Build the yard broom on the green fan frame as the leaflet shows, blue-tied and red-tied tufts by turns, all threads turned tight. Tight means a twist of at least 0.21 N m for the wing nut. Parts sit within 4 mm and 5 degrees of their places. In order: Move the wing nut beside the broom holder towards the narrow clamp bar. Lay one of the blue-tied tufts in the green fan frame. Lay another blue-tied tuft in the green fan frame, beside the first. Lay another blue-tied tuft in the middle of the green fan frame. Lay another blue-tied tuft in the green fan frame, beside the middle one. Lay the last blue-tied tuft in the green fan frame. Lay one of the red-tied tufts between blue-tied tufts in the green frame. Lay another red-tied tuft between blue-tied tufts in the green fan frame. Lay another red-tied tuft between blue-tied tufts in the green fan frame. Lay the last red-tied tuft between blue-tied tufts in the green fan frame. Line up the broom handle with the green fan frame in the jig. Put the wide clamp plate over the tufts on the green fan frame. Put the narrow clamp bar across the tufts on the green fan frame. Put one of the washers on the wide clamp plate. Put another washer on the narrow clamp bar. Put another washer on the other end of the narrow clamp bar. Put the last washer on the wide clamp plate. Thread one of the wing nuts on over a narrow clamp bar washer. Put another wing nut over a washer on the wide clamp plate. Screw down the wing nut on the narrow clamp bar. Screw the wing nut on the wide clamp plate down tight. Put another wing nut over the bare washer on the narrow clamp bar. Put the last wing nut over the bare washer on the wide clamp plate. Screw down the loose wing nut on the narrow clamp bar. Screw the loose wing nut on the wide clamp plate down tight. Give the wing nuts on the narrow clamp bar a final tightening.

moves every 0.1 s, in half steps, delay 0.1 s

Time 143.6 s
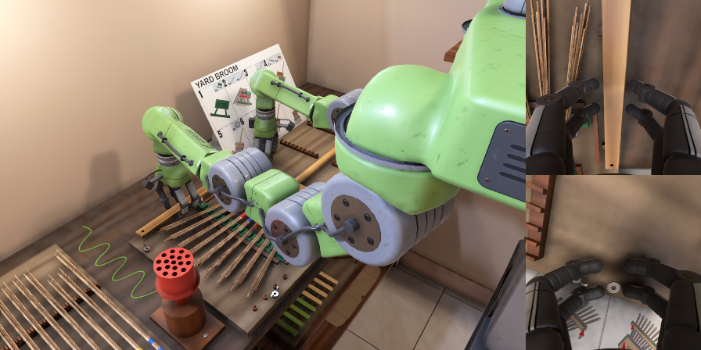C537 R504684522500600500475500403021t518481631i518519631m482519631r482481630e556616465 L444678456500600500423500564036t519526647i518474647m482474647r482525646e493611396

R501500498
hold
Lt500497500i500503500m500503500r500498501
Lt500495500i500506500m500505500r500496501
Rm500501500 Lt500495500m500505500
Lt500495500i500506500m500505500r500494500
Rt500499500 Lt500495500i500506500m500505500r500494500
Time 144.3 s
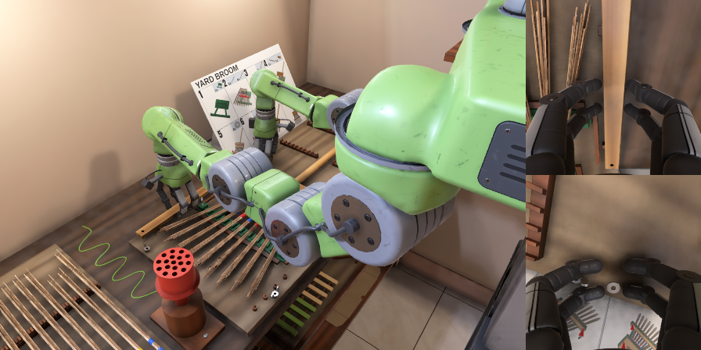C537 R504684522500600500475500403021t518481631i518519631m482519630r482481630e556616465 L444678456500600500423500564026t519521647i518479647m482479647r482522647e493611396

Lt500494500i500506500m500505500r500494500
Lt500498499i500502499m500502499r500497499
Lt500492497i500512495m500511496r500488495
Lt500486494i500521491m500520492r500479491
Lt500482492i500527488m500526489r500474488
